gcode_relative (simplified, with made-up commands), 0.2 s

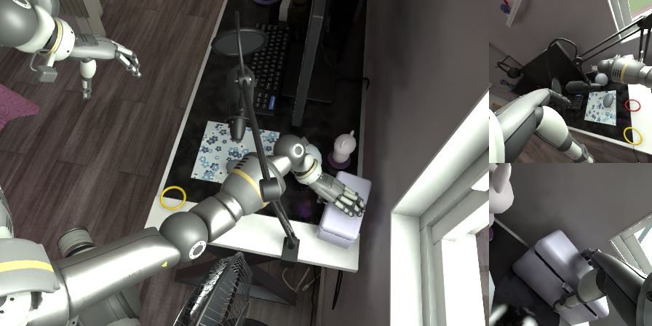R 801 -233 56, 0 -25 -97, 56 -80 21, 81, tips 14 10 106, 15 117 83, 1 119 85, -12 114 86, -24 98 78. L 457 88 413, 0 0 -100, -100 0 0, 81, tips 13 10 103, 18 -89 104, 3 -90 105, -11 -90 102, -24 -88 86. Camera 382 -459 957, 29 42 -86, 83 -56 0

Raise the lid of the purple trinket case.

T1 G91 G1 X-0.6 Y0.6 Z-1.7 A0.6 B0.2 C0.2 S79.4
T1 M100 (thumb) 0.0 2.9 0.5
T1 M100 (index) 0.0 -1.1 0.4
T1 M100 (middle) -0.1 -1.4 0.6
